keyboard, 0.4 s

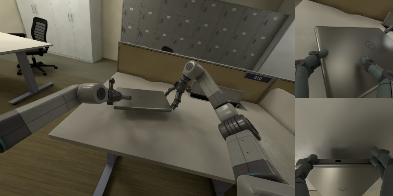R 216 390 639, -33 94 -7, 21 0 -98, 113, tips 0 -66 145, 12 64 147, -12 64 146. L -71 372 565, 36 50 79, 93 -24 -27, 73, tips 0 42 146, 12 -40 147, -12 -55 145. Camera 454, 10 52 85, 98 -18 0

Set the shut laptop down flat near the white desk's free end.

R> a66 f12 w29 q1 x1 L> a62 f13 w29 q9 x14
